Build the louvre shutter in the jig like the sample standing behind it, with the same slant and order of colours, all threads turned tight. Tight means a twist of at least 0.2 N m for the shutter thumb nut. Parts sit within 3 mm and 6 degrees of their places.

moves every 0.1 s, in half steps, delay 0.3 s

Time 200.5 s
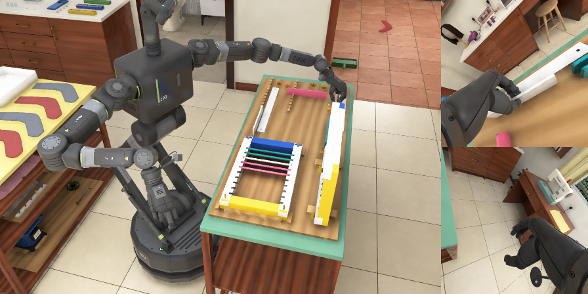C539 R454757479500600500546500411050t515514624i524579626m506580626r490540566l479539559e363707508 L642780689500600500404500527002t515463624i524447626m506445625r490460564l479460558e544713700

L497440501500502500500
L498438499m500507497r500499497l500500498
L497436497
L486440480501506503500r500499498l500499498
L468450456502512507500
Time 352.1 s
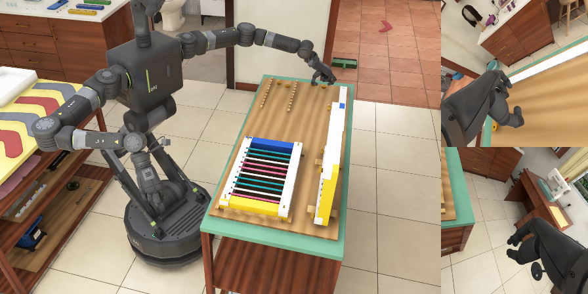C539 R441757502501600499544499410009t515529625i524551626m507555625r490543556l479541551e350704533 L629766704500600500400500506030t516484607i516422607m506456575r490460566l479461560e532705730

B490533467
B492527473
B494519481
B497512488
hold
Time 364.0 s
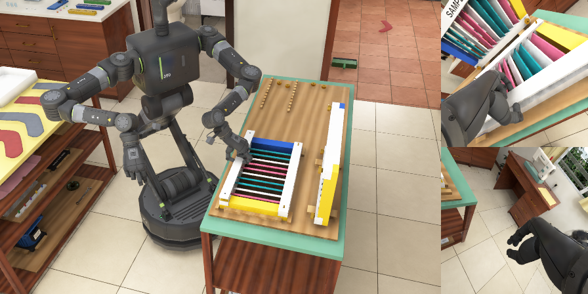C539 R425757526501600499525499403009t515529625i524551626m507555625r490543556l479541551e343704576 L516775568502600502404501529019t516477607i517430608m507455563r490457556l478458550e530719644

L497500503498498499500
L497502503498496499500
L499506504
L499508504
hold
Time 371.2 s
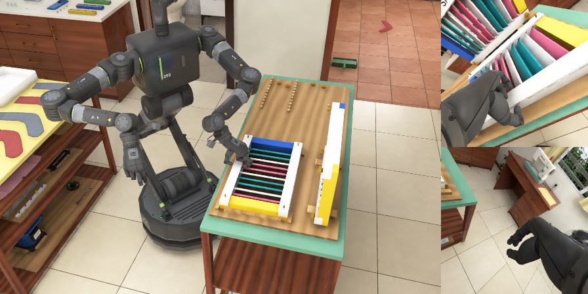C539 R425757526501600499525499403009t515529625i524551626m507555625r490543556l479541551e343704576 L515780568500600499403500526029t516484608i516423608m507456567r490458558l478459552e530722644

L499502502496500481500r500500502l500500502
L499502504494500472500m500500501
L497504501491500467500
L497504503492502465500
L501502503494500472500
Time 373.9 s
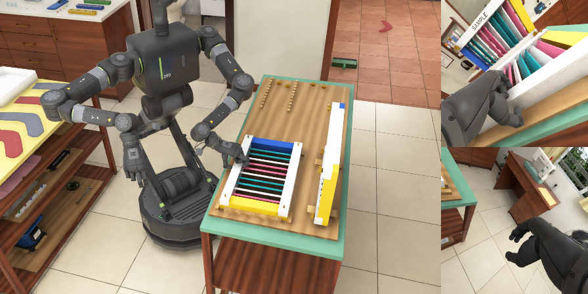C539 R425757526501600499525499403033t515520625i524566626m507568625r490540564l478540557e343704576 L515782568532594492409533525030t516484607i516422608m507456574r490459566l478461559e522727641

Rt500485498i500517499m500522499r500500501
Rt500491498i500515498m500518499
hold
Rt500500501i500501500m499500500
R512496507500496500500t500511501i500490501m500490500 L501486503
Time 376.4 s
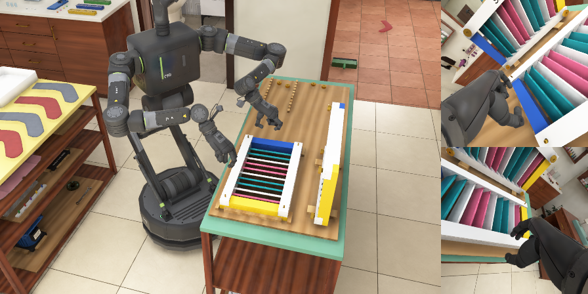C539 R504760555500600500581501442040t515519625i524574626m506574625r490540567l478540559e405713560 L551762610507600497409508540030t516484607i516422608m507456574r490459566l478461559e561714692

R603516539500474500500 L573486585503510503500
R599514538498474499500 L571486583502508505500
R594514535499476497500 L567488577502506505500
R577510529501480498500 L553490563503506503500
R554508521501486498500 L538492546
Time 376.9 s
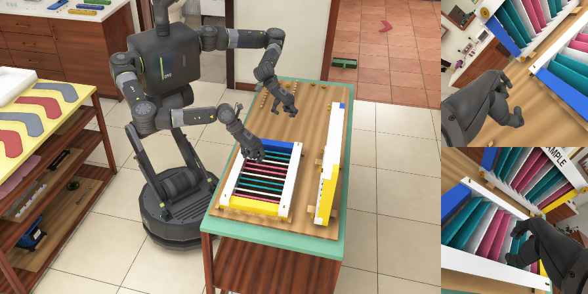C539 R531764565499600501593501462040t515519625i524574626m506574625r490540567l478540559e430715568 L570759631503600498412504548030t516484607i516422608m507456574r490459566l478461559e563708722

R529504509499492497500 L520492527502504501500
R509500504 L507494511500502500500
hold
hold
hold
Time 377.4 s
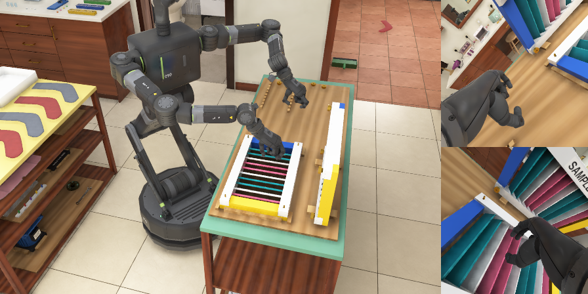C539 R549767572500600500597500477040t515519625i524574626m506574625r490540567l478540559e446716580 L583758646500600500414500552030t516484607i516422608m507456574r490459566l478461559e558704737

R498498499
hold
L496498499
hold
L494496498
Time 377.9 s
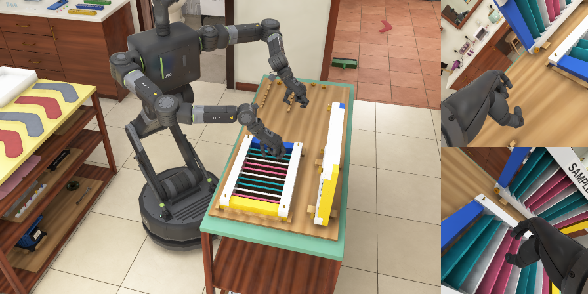C539 R549767571500600500597500477040t515519625i524574626m506574625r490540567l478540559e446716580 L583757646500600500415500552030t516484607i516422608m507456574r490459566l478461559e558704738

hold
hold
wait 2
B499504505
B497512512
B496521521
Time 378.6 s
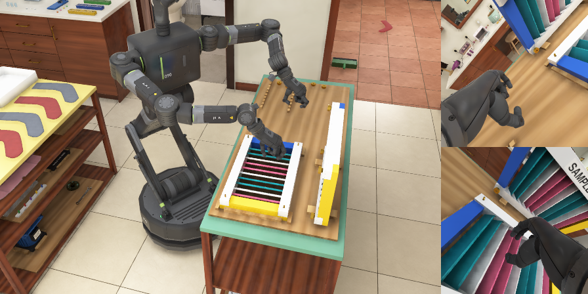C539 R549767571500600500597500477040t515519625i524574626m506574625r490540567l478540559e447716580 L583757645500600500414500552030t516484607i516422608m507456574r490459566l478461559e558704737

B494528529
B492535537
B490541543
B488546549
B487551554
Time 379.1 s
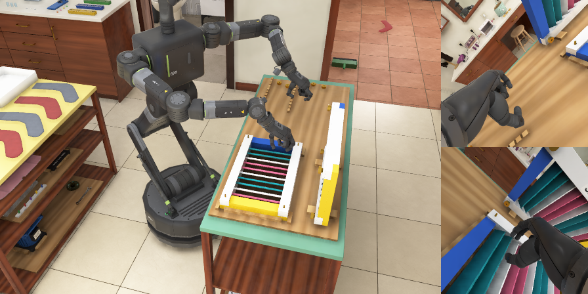C539 R563767587500600500599500484040t515519625i524574626m506574625r490540567l478540559e457716587 L591757663500600500411500546030t516484607i516422608m507456574r490459566l478461559e560704751

B486555558
B485556559
L498498499 B485558561
R494496500500500500500 B485557561
B485557561
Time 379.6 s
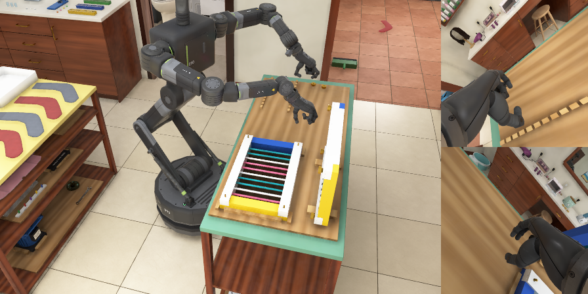C539 R594767636500600500600500504040t515519625i524574626m506574625r490540567l478540559e489716614 L607757716500600500404500528030t516484607i516422608m507456574r490459566l478461559e560704794

B485555558
B487552555
B488548551
B489543545
B491537539
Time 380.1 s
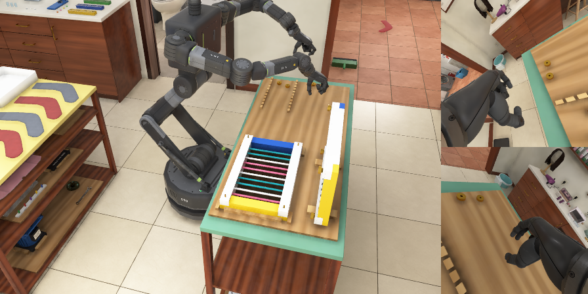C539 R617767698500600500597500526040t515519625i524574626m506574625r490540567l478540559e520716653 L612757779500600500400500506030t516484607i516422608m507456574r490459566l478461559e549704844

R497498497 B493530532
B495523524
B497515515
B499506507
hold
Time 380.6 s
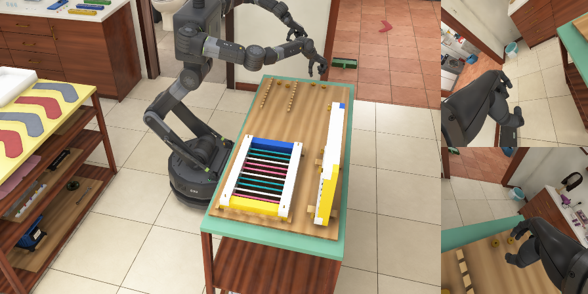C539 R625767742500600500592500540040t515519625i524574626m506574625r490540567l478540559e536716685 L608757821500600500400500491030t516484607i516422608m507456574r490459566l478461559e535704878

hold
hold
hold
hold
hold
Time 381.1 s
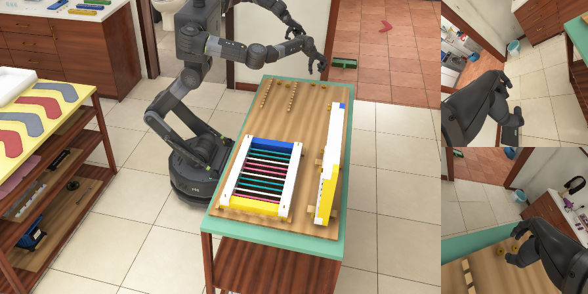C539 R625767746500600500591500541040t515519625i524574626m506574625r490540567l478540559e539716691 L607757825500600500401500489030t516484607i516422608m507456574r490459566l478461559e532704884

hold
hold
R495514496
R494530493
R493552491
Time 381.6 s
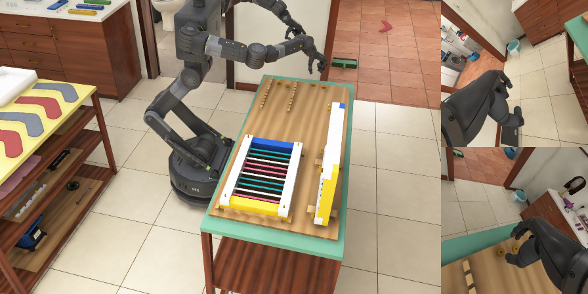C539 R625767747500600500591500541040t515519625i524574626m506574625r490540567l478540559e539716691 L607758826500600500401500489030t516484607i516422608m507456574r490459566l478461559e531704884

R493560489
R495560492 L498498499
R496546494
R497536497
R496526499r500500499
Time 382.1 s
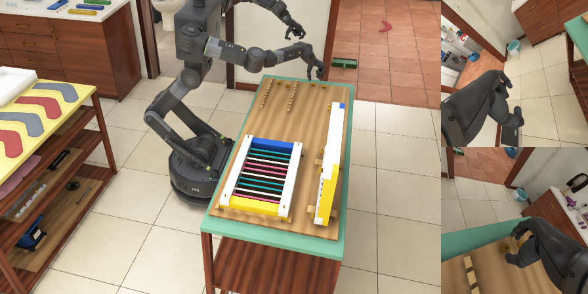C539 R625777745500600500591500542040t515519625i524574626m506574625r490540567l478540559e538721691 L607757826500600500401500489030t516484607i516422608m507456574r490459566l478461559e531704884

R498516499
hold
hold
hold
hold
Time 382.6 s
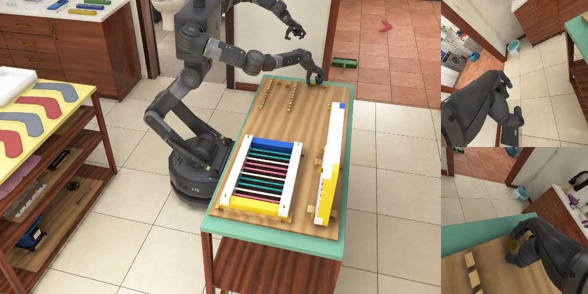C539 R625785745500600500591500542040t515519625i524574626m506574625r490540566l478540559e537725693 L607758826500600500401500489030t516484607i516422608m507456574r490459566l478461559e531704884

hold
hold
hold
hold
R497496497
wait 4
Lt501501503i500497505m499500504
Lt502508512i501488514m499498521
Lt500518516i502478516m498478543
Lt497524512i504477510m500445545
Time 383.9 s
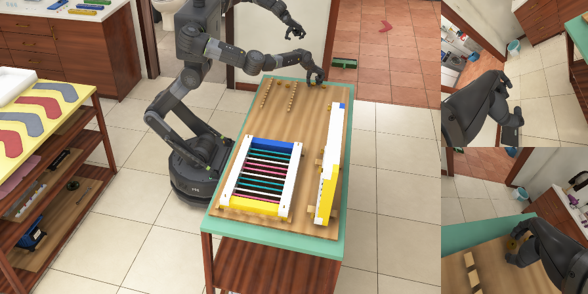C539 R624785745500600500591500541040t515519625i524574626m506574625r490540566l478540559e537725693 L607758826500600500401500489030t516484607i516422608m506456574r490459566l478461559e531704884

Lt499518504i505490503m501446528
Lt500510500i506496500m502460508
Lt500504499m501482500
hold
hold
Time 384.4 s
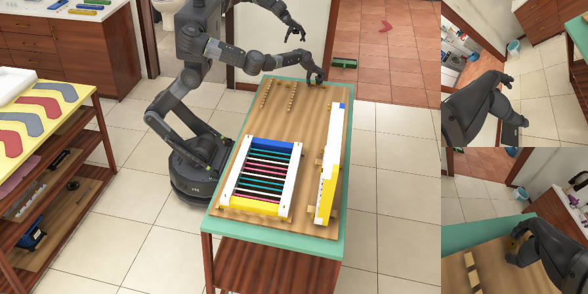C539 R624785745500600500591500541040t515519625i524574626m506574625r490540566l478540559e537725693 L607758826500600500401500489093t516509624i520397625m506405626r490459566l478461559e531704884

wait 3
Rt500504500i500496500m500497500 Lt500492502i500503501m500503500
Rt500510500i500491500m500491500 Lt500486502i500509501m500509500
Rt500503500i500499500m500499500 Lt500484501i500511500m500512500
Rt501508498i500496499m500496499r500500499l501500499 Lt500489500m500511500
Rt500503500i500495500m500496500r500500501l501500500 Lt500491499i500503498m500512500
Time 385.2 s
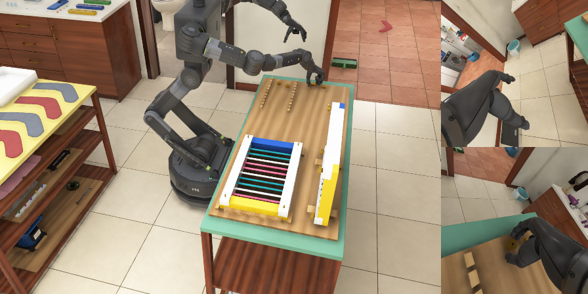C539 R624785745500600500591500541039t515520625i524573626m506574625r490540566l478540559e537725693 L607758826500600500401500489096t515511623i524397625m506394625r490459566l478461559e531704884

Rt500504500i500495500m500495500 Lt500489500i500505499m500512500
Ri500496500m500496500r500500501 Lt500487500i500511500m500512500
Ri500499500m500499500 Lt500495500i500512500m500512500
Rt501505498i499497499m500498499r500501498l500500499 Lt500498500i500511500m500505500
Rt501506498i499497499r500500497l500500497 Lt500498500i500505500m500505500
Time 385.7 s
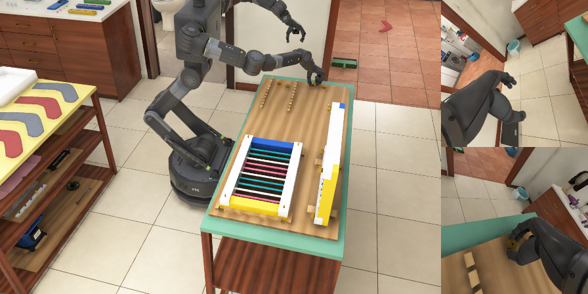C539 R624785745500600500591500541022t515528624i524565626m506566625r490540566l479539559e537725693 L607758826500600500401500489064t515491624i523409625m506413626r490459566l478461559e531704884

Rt501507498i499495499m500497499r500500497 Li500505500m500503500
Rt501508499i500494499m500496499r500500497 Lt500497500
Rt501509498r500500497l501501498 Lt500494499i500505499m500504499
Rt501510498m500496499r500500497l501501498 Lt500499500i500501500m500501500
R496492499t501511497i499494498m500495498r500500497l500501498 L498496495
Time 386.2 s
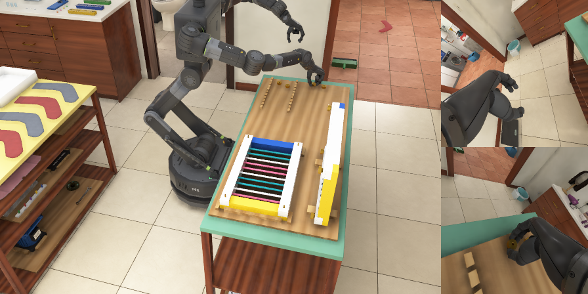C539 R624785745500600500591500541020t515529624i524565625m506564625r490540564l479540557e537725693 L607758826500600500401500489044t515483625i523424626m506424626r490459566l478461559e531704884

R496476499t501510498m500496499r500500497l500500498 L504496478500498500500m500499500
R498458499t501509498l500500498 L512496457500496500500
R498444499t501508498i499495499r500501498l500501498 L522496431500494500500
R497440497m499497499l500501498e509468488 L527496412500492500500
R498436495t501507498i499496499e508464486 L531496401500490500500
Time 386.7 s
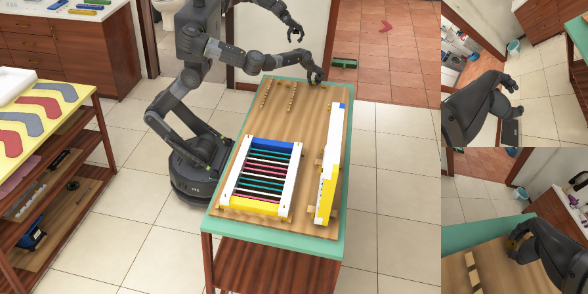C539 R624784745500600500591500541019t515530624i524563625m507563625r490540560l479541554e537725692 L607757825500600500401500488039t515481625i523426625m506426625r490459566l478461559e532704883

R492438488500498500500r499501499 L533496397501488498500
R475446465500492500500t501506499m500498499r499502500l500500501 L533500397501488498500
R458456437500484500500 L533500395501490498500e571508403
R443472412500476500500 L532502392500490500500
R436484403500472500500t502508498m500497499 L532504392500490500500
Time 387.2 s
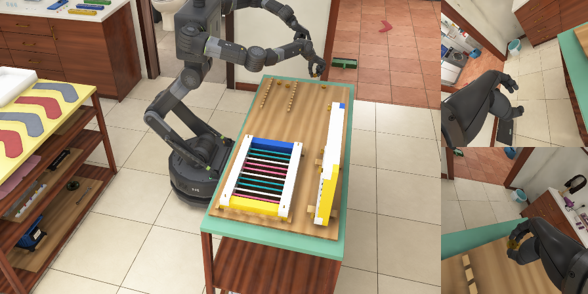C539 R624770744500600500591500542019t515530624i524564626m506563625r490541557l478542551e538718688 L615757804500600500402500481040t515481625i523426626m506426625r490459566l478461559e550709868

R432492397500472500500t502509498i499495499r500500499e446506400 L533508395500490500500
R435492401502472501500t501508498l500500499e442502410 L535510398501490498500
R433492400501472503500e438500416 L535512398501490498500
R433492400499472502500 L532514399501490498500
R433492400500472500500t501507498m500498499l501500500 L532516399498490499500
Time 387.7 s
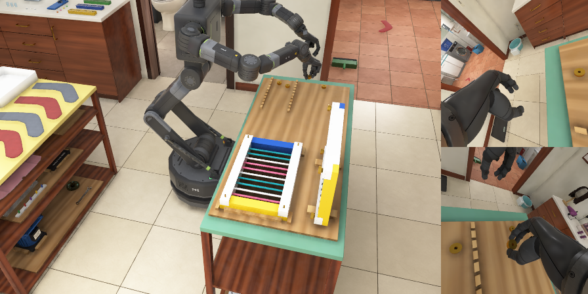C539 R611763724501600500582500558019t515529624i524564626m506563625r490543558l478542552e528718664 L624759778499600500404499472040t515481625i523426626m506426625r490459566l478461559e565711843

R435492401500472500500t501506499i499496499r500500501l501500501 L531518401498490499500
R436492399499472502500 L532518405501490498500
R436490399499472502500l500499501 L528516414501492498500
R435492401502472501500t501507498e440492456 L520512437499494497500
R432492402502472501500t501506498m500499500 L514506458499496497500
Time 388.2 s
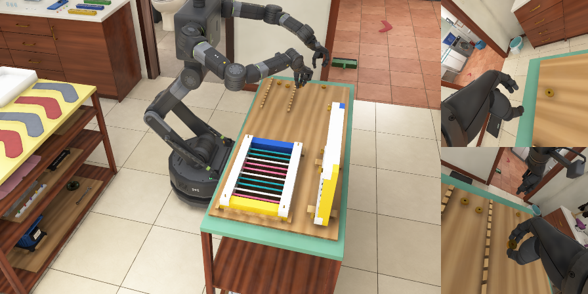C539 R595762699501600500566500575019t515529624i524564626m506563625r490542557l478542552e512718645 L632763752499600500407499464040t515481625i523426626m506426625r490459566l478461559e570713813

R436490403499472502500r500500501 L506502483
R436490403497472501500l501500501
R436492403499472502500t501508498i499495498m500497499l501500500
R434492402500472500500t501509498i499494498r500500499
R436490403500472500500m500496499r500500498l500501498
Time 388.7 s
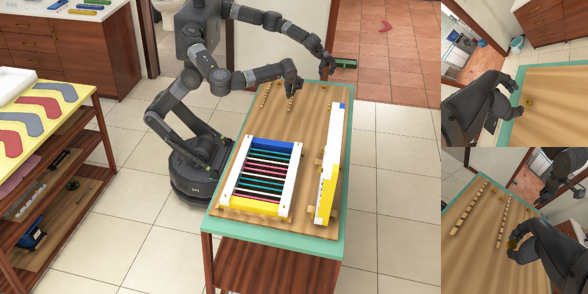C539 R579760674501600500546499589020t515529624i524564626m506564625r490542558l478541553e496717634 L637766737500600501409500459040t515481625i523426626m506426625r490459566l478461559e567713792

R436490403499474502500t501510498e469484486
R439492406499474502500t501511497i499494498r500501498e476482489
R446492417499476502500t501510497
R458492437498480499500t501509498
R471492459498488499500i499494499
